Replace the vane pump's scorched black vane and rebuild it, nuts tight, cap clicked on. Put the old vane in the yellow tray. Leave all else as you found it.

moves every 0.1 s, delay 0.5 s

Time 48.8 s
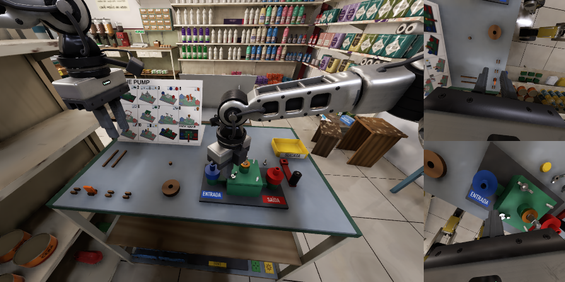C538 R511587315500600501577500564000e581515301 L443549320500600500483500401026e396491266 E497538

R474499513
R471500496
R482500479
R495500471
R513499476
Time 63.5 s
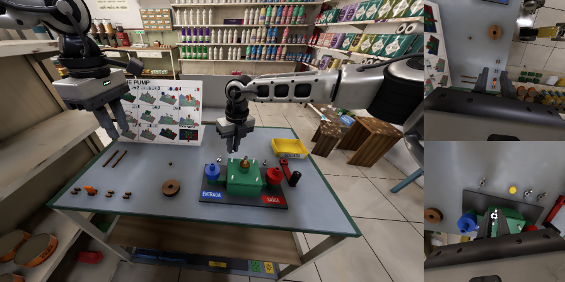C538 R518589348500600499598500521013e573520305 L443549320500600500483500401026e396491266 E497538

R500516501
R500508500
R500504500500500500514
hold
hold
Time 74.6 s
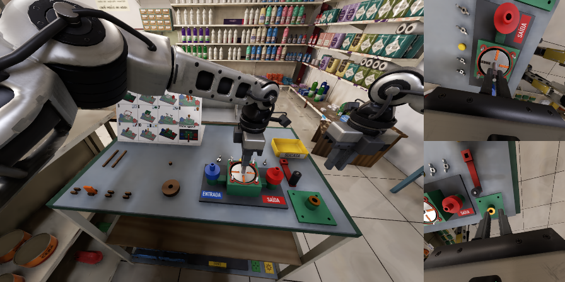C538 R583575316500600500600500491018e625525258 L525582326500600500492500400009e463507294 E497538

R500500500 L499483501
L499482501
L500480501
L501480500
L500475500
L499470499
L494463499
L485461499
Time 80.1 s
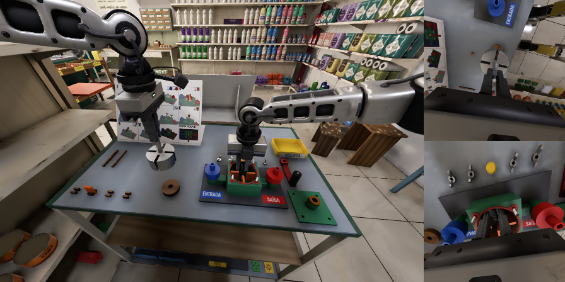C538 R525596333500600500600500492018e586521300 L462557324500600501492501400009e407492278 E497538

R500500500
hold
hold
hold
hold
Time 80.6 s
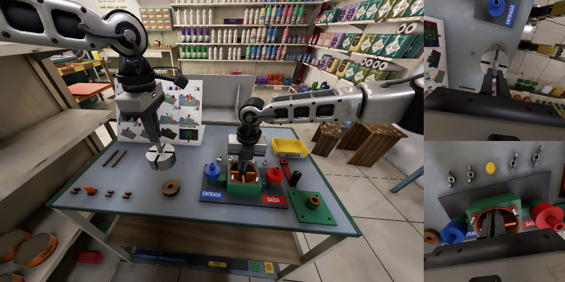C538 R525596333500600500600500492005e586521300 L462557324500600501492501400009e407492278 E497538

hold
R500500499
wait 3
R500490500
R500479500
R500471499
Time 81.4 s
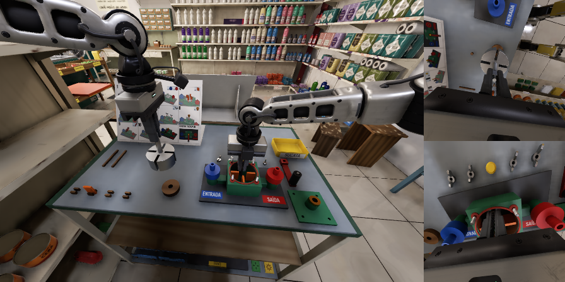C538 R525597333500600500600500492005e586521300 L462557324500600501492501400009e407492278 E497538

R501468500
R502466501
R506467504
R519477512
R533489521
R542501527
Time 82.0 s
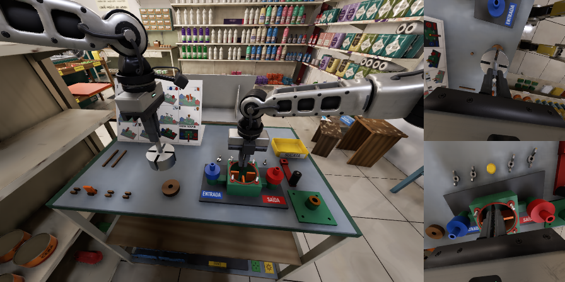C538 R525589333500600500600500492005e587518299 L462557324500600501492501400009e407492278 E497538

R545508529e515508493
R546513529e511507495
R545515529
R545517529
R545517529
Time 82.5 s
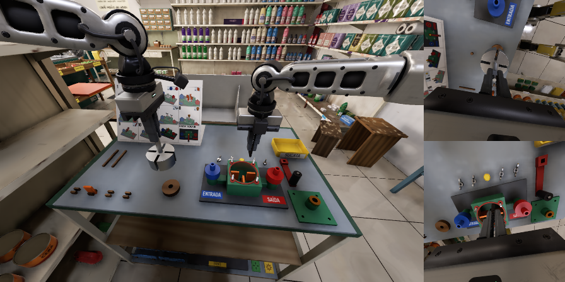C538 R533576338500600500600500492005e591514296 L462557324500600501492501400009e407492278 E497538

R545517529
R543516528
R539515525
R533512521
R523509516501501500500
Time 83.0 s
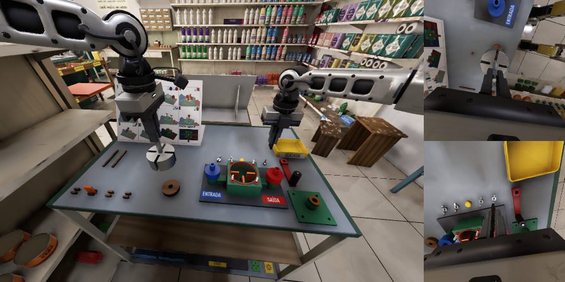C538 R557582353500600499600500492005e596519294 L462557324500600501492501400009e407492278 E497538

R513505510
R505502505
hold
hold
hold
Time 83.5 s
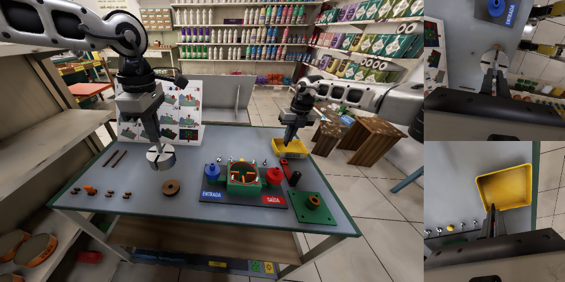C538 R580591368500600499600500492005e592528298 L462557324500600501492501400009e407492278 E497538

R500507500
R500515500
R500521499
R500522500
R500517500
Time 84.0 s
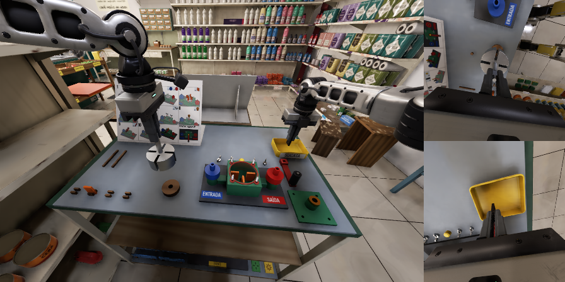C538 R582592370500600500600500491005e591529299 L462557324500600501492501400009e407492278 E497538

R500509500
R500504500
R500503500500500500517
hold
hold
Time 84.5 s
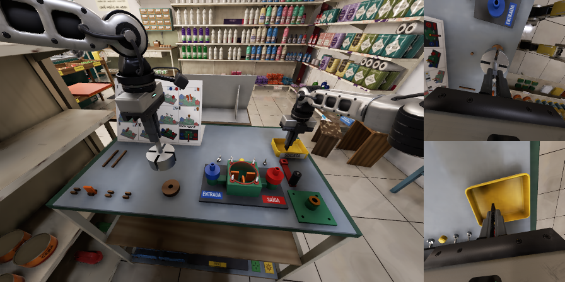C538 R582600370500600500600500491005e590533299 L462557324500600501492501400009e407492278 E497538

hold
hold
hold
R501490499 L511496500
R501480499 L524494501
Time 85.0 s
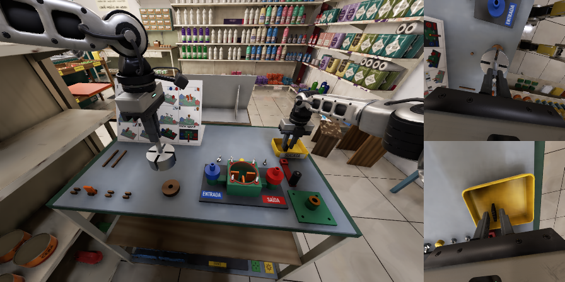C538 R582603370500600500600500491022e590534300 L462557324500600501492501400009e407492278 E497538

R501473500 L539492501
R500472500 L548491501
R499477500 L553490501e544493513
R500485500 L554489502e547494511
L553489502e547497510
R500498500 L553490502e547501508
L552491502e549504506
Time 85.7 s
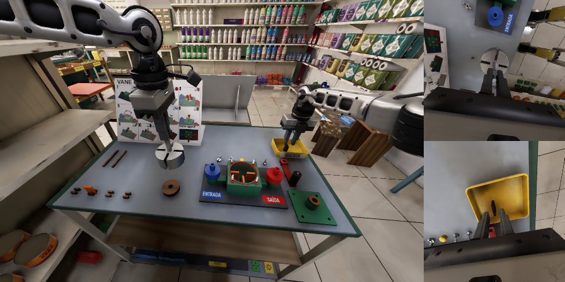C538 R583595370500600500600500491022e591529299 L474555324500600500492500400009e419490283 E497538

L552491501e549506503
L546497501e544508502
L538506501e537512502
L527524502e526516504
L518539501e516518507
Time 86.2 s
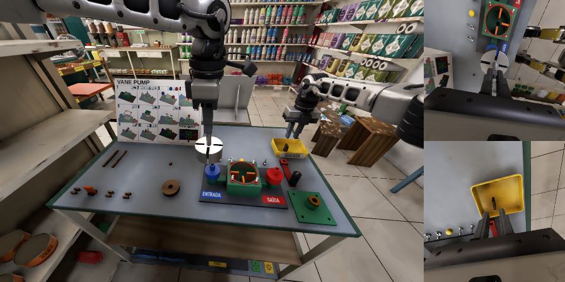C538 R582589370500600500600500491022e591528299 L500550326500600500492500400009e439489287 E497538

L508543500e508516508
L503537500
L500525500
L500515500
L499506500
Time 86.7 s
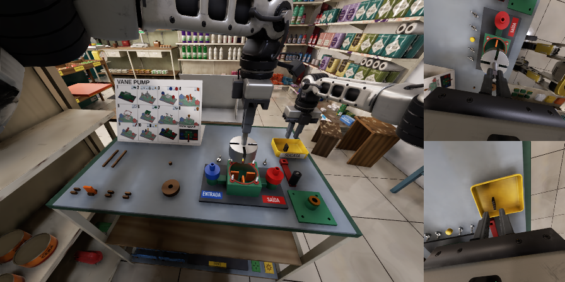C538 R582589370500600500600500491022e591527299 L523556327500600500492500400009e461497290 E497538

hold
hold
hold
hold
hold
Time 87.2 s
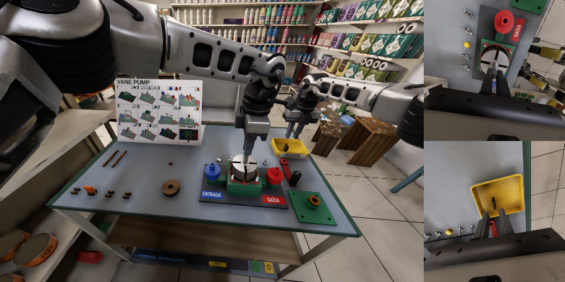C538 R582589370500600500600500491022e591528299 L525571327500600501492500400009e462502293 E497538

hold
L501499499
hold
hold
L500499500
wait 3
L500499500
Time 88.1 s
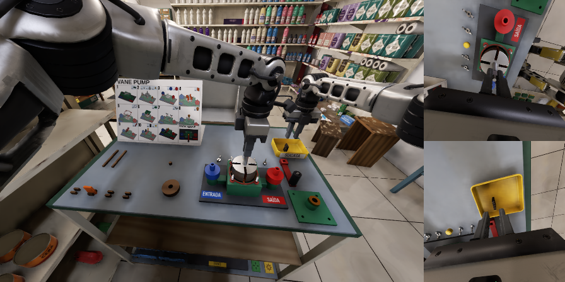C538 R582589370500600500600500491022e591528299 L525572326500600500492500400009e462502293 E497538

hold
L500500500
L500501499
L500502499
L500498500
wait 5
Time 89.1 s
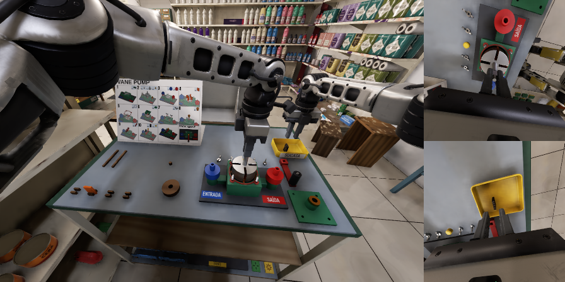C538 R582589370500600500600500491022e591528299 L525572327500600501492501400009e463502293 E497538

L499497499
hold
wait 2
L500499500
hold
hold
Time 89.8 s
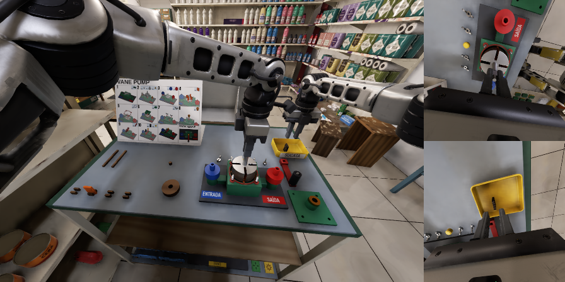C538 R582589370500600500600500491022e591528299 L524572326500600500492500400009e462502293 E497538

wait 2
L500499500
L500500500
L500500500
L500501499
L500501499
L500502500
L500503500
L501504500
L501504500
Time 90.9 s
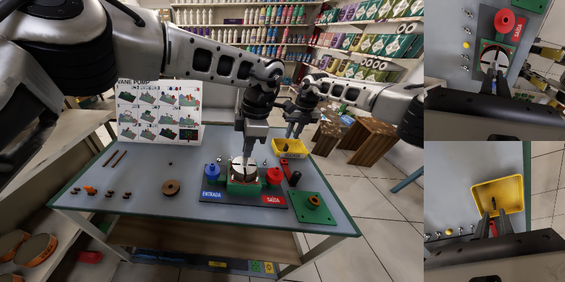C538 R582589370500600500600500491022e591528299 L524572326500600500492500400009e462502293 E497538

L501504500
L500504500
L500504499
L500504500
L500504500
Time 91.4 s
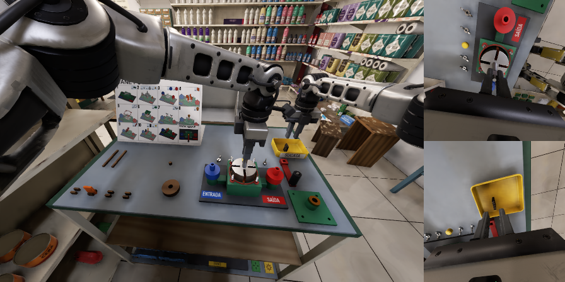C538 R582589370500600500600500491022e591528299 L525575326500600500492500400009e463504293 E497538

L500504500
L500504499
L500504499
L500504500
L500504500
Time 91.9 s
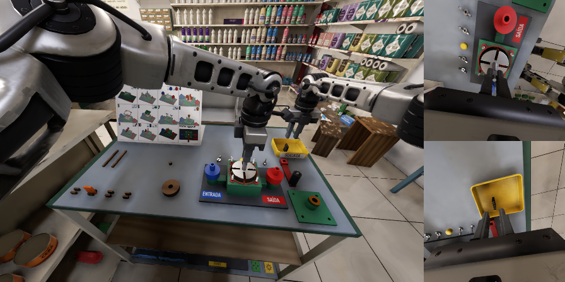C538 R582589370500600500600500491022e591528299 L525578326500600500492500400009e463505294 E497538

L500502500
hold
hold
L500500500500500500516
hold
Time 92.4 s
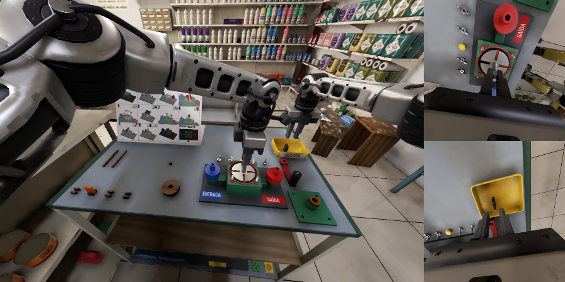C538 R582589370500600500600500491022e591528299 L525581326500600501492500400009e463507294 E497538

hold
hold
L500496500
L500485500
L499470500
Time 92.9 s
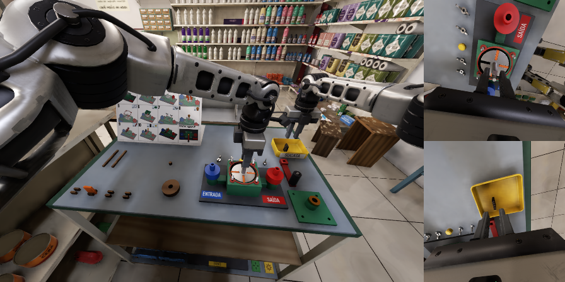C538 R582589370500600500600500491022e591528299 L525582326500600500492500400025e463507295 E497538

L497455500
L491448499
L482449498
L471459498e474475491
L459476498e462479493
L450494497e453486495
